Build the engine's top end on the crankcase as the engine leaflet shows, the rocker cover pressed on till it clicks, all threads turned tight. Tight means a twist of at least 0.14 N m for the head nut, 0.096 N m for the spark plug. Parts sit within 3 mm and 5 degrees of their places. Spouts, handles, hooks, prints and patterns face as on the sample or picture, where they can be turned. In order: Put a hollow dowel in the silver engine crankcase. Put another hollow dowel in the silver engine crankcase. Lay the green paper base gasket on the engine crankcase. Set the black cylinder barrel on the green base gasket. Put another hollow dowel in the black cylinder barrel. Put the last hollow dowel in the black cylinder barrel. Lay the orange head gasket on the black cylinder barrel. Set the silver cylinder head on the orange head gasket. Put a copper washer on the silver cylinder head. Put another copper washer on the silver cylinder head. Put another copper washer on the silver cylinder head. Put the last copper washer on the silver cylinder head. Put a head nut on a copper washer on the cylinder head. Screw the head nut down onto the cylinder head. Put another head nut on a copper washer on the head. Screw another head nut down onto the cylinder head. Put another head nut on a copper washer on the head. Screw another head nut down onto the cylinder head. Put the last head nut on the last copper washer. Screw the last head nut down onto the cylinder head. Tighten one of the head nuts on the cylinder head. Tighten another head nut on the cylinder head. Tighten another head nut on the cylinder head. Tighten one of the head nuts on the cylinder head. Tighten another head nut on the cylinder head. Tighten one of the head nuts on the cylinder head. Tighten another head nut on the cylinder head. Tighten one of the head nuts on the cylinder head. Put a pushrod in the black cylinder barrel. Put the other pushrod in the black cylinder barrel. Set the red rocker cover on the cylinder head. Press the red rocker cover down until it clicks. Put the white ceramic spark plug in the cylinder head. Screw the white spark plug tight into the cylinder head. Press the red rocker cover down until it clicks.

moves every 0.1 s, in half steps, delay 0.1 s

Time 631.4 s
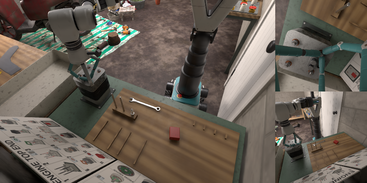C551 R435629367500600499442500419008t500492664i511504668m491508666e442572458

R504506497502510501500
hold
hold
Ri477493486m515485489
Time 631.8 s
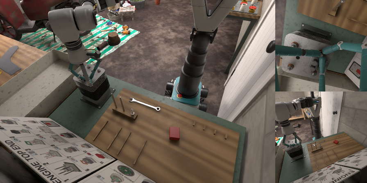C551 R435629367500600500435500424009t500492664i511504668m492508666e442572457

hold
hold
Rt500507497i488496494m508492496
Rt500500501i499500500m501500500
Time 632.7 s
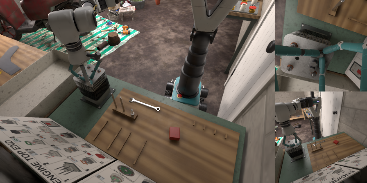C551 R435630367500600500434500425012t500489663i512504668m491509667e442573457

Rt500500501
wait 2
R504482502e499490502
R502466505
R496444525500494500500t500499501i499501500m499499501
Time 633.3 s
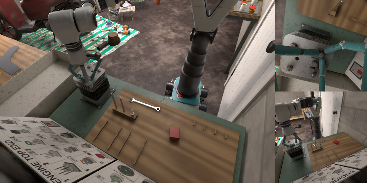C551 R435629367500600500434500425016t500488664i515506668m488510666e442572457

R488436553500484500500t500498502
R478448585500474500500t500497503m499499501
R471472607500466500500
R471510607500468500500i499500500
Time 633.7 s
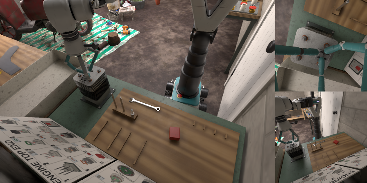C551 R433621373500600500440500420018t500486666i514507668m487509667e442568463

R476538589500472500500
R486554556500482500500
R494552529
R500534509
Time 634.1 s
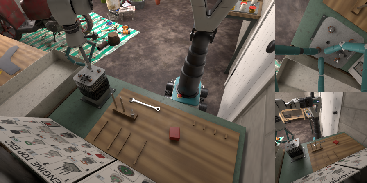C551 R429625388500600500453500412018t500485667i513507668m487508668e442562479

hold
R504504502
R504500502
hold
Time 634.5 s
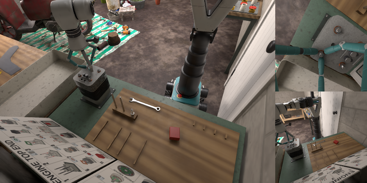C551 R428630389500600500454500411018t500485667i513507668m487508668e443562481

hold
R502500501500498500500
R502500501500496500500
hold
hold
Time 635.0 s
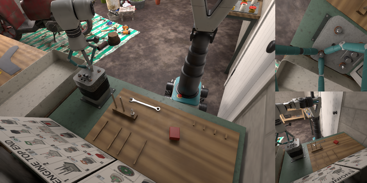C551 R428630389500600500455500411018t500485667i513507668m487508668e443562481

hold
Rt500502501i497499500m502498500
Rt500504501i495498500m504497500
Rm504497500
R503500499t500504501i496497500m504498500
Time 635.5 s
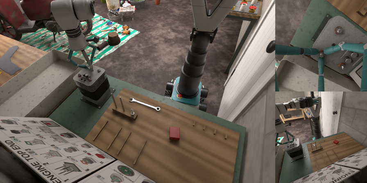C551 R428630390500600500456500410014t500487667i512507668m489507668e443562481

Rt500506497i492495495m508496496
Rt500502500i497498499m502499500
R502502501t500504498i494497497m506497497
Rt500509495i487493492m513493492
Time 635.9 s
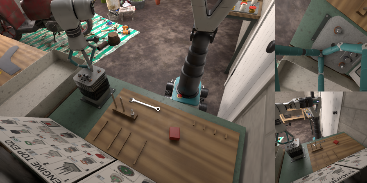C551 R428629389500600500456500410007t500492666i509505667m491505667e443562480

Rt500515490i481489487m520489486
hold
R502502501500502500500
R502502501500520500500
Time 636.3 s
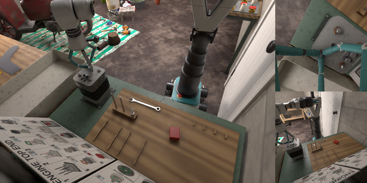C551 R428629389500600500456500410006t500492665i509505667m491505667e443562480

R502502501500540500500
R502502501500556500500i480489487
R502502501500560500500
R503502499500546500500
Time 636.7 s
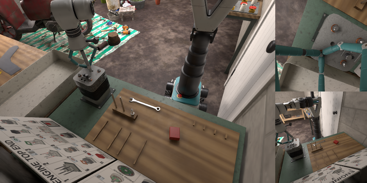C551 R428629389500600500442500418008t500492665i511505667m492506667e443562481

Ri477491487m517486488
hold
hold
hold
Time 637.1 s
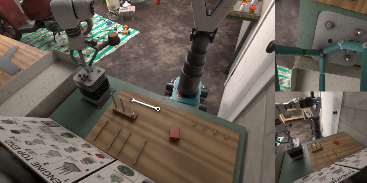C551 R428629390500600500428499431009t500491665i513504667m493507667e443562481

Ri475492485m516485486
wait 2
Rt500508496i487496494m509491494
Rt500500501i500499500m501500500
Rt500499500i501500500m499500500
Rt500498500i502501500m499501500
Rt500497500i502502500m497501500
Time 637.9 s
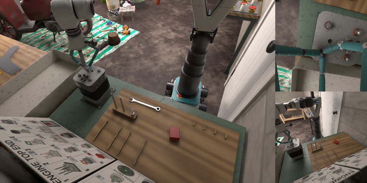C551 R428629390500600500427499431009t500491665i513503668m492508667e443562481

Rt500496501i501503500m495501500
Rt500496502i500503500m496500500
R504498500i499502500
hold
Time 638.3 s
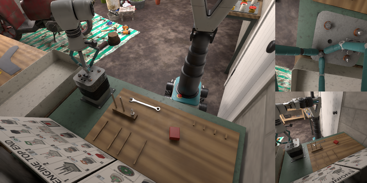C551 R428630389500600500427500431017t500486666i514506667m488509667e443562480

Rt500499501m499499500
hold
Rt500499501i500501500
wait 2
R502484501
R504468500500502500500
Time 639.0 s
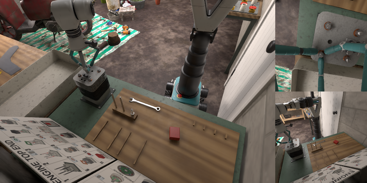C551 R428630389500600500427500431018t500485667i513508667m487507667e443562480

R518446491500510500500
R536436483500518500500
R556448471500528500500
R570472465500534500500
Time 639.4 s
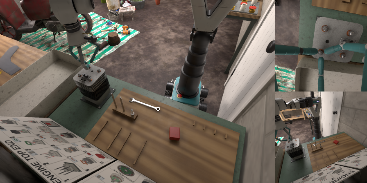C551 R431622388500600500423500436018t500485667i513508667m487507667e442562479

R570510465500534500500
R558540472500530500500
R539554482501520498500
R523550491
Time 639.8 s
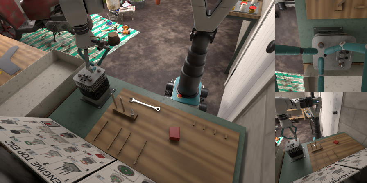C551 R441624382500600500413500451018t500485667i513508667m487507667e442565473

R510534498
hold
hold
hold
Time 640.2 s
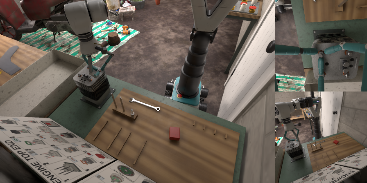C551 R443630381500600500412501453018t500485667i513508667m487507667e442567473

Rt500502500i498499500m502499500
Rt500504500i496498500m504498500
Rm504498500
Rt500504501i496497500m504498500
Rt500500501i499499500m501500500
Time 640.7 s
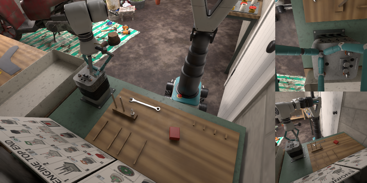C551 R443630381500600500412501453011t500488667i510506667m490506668e442567473

Rt500506496i492495495m508495495
Rt500502500i498499500m502499500
Rt500504498i495497497m505497497
Rt500508496i488494493m511494493
Ri488493492m512493492
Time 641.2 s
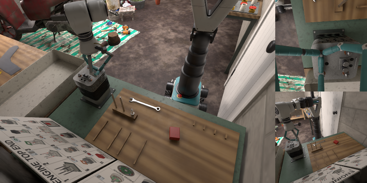C551 R443629381500600500412500453008t500491666i509506667m491505667e442566473

R502502501500504500500t500508496i487493492m513493493
R502502501500520500500i486492491m513492493
R502502501500540500500t500509496i485492491m514492493
R502502501500556500500t500510495i484492490m514492492
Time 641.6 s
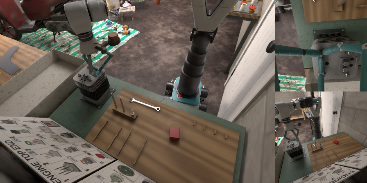C551 R443629381500600500410500456007t500492664i510505667m491505666e442567473

R502502501500560500500t500511494i483491489m515491491
R503504499500546500500m515490490
Rt500512493i481491488m516489490
Rt500513493i480491487m517488489
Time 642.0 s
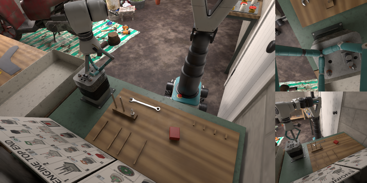C551 R443629381500600500401500483008t500492665i511504668m492507666e442567473

Rm518488488
Rt500514492i479490486
Rm518487488
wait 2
Rt500507497i489495494m510493495
Rt500501500i499500500m501500500
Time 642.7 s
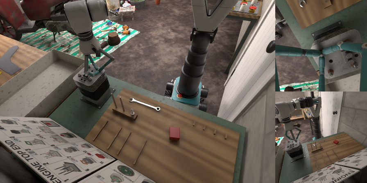C551 R443629381500600500401500488008t500492664i511504668m492507666e442567473

Rt500499500i501500500m499500500
R502504501t500498500i502501500m499501500
Rt500496501i503502500m497501500
Rt500496502m497501500
Rt500497503i501502500m497500501
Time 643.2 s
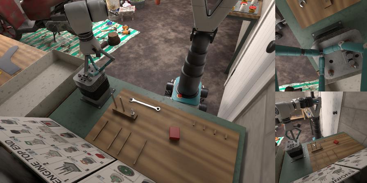C551 R443630381500600500401500488013t500489664i513505668m490508667e442567473

Rt500498502
hold
Rt500499501i500501500m499500500
Rt500499501
Rt500499501
R502498501500496500500
R502498501499476502500e499490502
